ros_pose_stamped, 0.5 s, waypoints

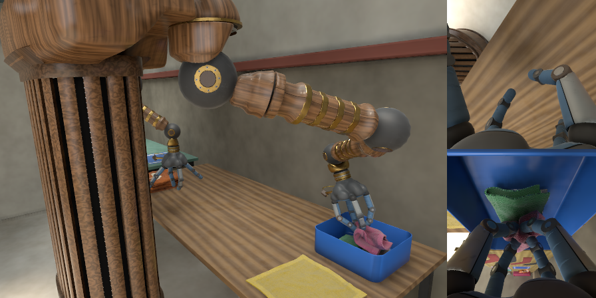R 701 -307 115, -4 -44 -90, 65 -69 31, 17, tips 0 -20 179, 16 -7 176, 6 17 177, -13 4 175. L 418 525 139, 0 0 -100, 14 99 0, 44, tips 0 32 179, 146 0 157, 0 -32 179, -144 0 159. Base. Camera -314 -770 649, 62 76 -22, 77 -64 -4
right_pose: {position: {x: 0.7005, y: -0.3068, z: 0.1152}, orientation: {x: 0.915, y: 0.335, z: -0.094, w: 0.204}}
right_gripper: {position: 0.0168}
right_thumb: {thumb_x: 0.0000, thumb_y: -0.0197, thumb_z: 0.1785}
right_index: {index_x: 0.0160, index_y: -0.0069, index_z: 0.1756}
right_middle: {middle_x: 0.0060, middle_y: 0.0166, middle_z: 0.1766}
right_ring: {ring_x: -0.0130, ring_y: 0.0039, ring_z: 0.1750}
left_pose: {position: {x: 0.4179, y: 0.5251, z: 0.1393}, orientation: {x: -0.070, y: -0.998, z: 0.000, w: 0.002}}
left_gripper: {position: 0.0437}
left_thumb: {thumb_x: 0.0000, thumb_y: 0.0317, thumb_z: 0.1787}
left_index: {index_x: 0.1457, index_y: 0.0002, index_z: 0.1572}
left_middle: {middle_x: -0.0001, middle_y: -0.0316, middle_z: 0.1787}
left_ring: {ring_x: -0.1442, ring_y: -0.0001, ring_z: 0.1593}
base: {forward: 0.0000, left: 0.0000, turn_left: 0.000}

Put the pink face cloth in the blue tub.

right_pose: {position: {x: 0.7025, y: -0.2856, z: 0.0964}, orientation: {x: 0.927, y: 0.339, z: -0.065, w: 0.147}}
right_gripper: {position: 0.0020}
right_thumb: {thumb_x: 0.0000, thumb_y: -0.0007, thumb_z: 0.1673}
right_index: {index_x: -0.0071, index_y: -0.0004, index_z: 0.1615}
right_middle: {middle_x: 0.0001, middle_y: -0.0084, middle_z: 0.1611}
right_ring: {ring_x: 0.0067, ring_y: 0.0000, ring_z: 0.1617}
left_gripper: {position: 0.0439}
left_thumb: {thumb_x: 0.0000, thumb_y: 0.0318, thumb_z: 0.1787}
left_index: {index_x: 0.1455, index_y: 0.0002, index_z: 0.1575}
left_middle: {middle_x: -0.0001, middle_y: -0.0317, middle_z: 0.1787}
left_ring: {ring_x: -0.1465, ring_y: -0.0001, ring_z: 0.1571}
